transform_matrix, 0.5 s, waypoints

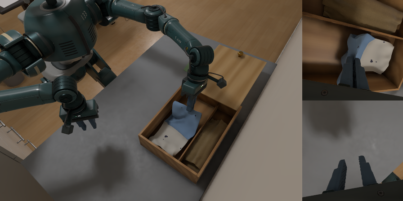R 407 -239 117, 0 1 -100, -67 -75 0, 26. L 655 48 104, 10 -31 -94, 1 -95 32, 3. Base. Camera 833 -355 739, -40 43 -80, 79 62 -6
right matrix: 0.745 -0.667 -0.002 0.407 -0.667 -0.745 0.006 -0.239 -0.005 -0.003 -1.000 0.117; gripper: 0.026
left matrix: 0.995 0.005 0.099 0.655 0.036 -0.949 -0.314 0.048 0.093 0.316 -0.944 0.104; gripper: 0.003
base: 0.000 0.000 0.000

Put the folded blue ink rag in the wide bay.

left matrix: 0.994 0.004 0.107 0.652 0.024 -0.981 -0.190 0.076 0.104 0.192 -0.976 0.076; gripper: 0.006
